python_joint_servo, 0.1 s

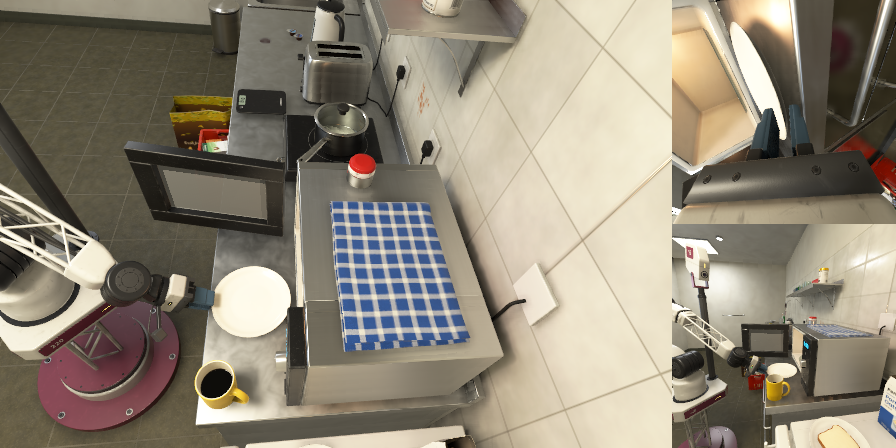R joints -22 -72 95 100 92 20 -14, 509 269 26, 61 62 -50, -35 -35 -87, 17. Camera 956 77 936, -32 53 -79, 76 63 11
arm.servo_j([-0.387, -1.261, 1.660, 1.746, 1.606, 0.347, -0.246])
arm.gripper.move(0.017)

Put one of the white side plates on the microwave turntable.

arm.servo_j([-0.399, -1.225, 1.661, 1.726, 1.669, 0.339, -0.307])
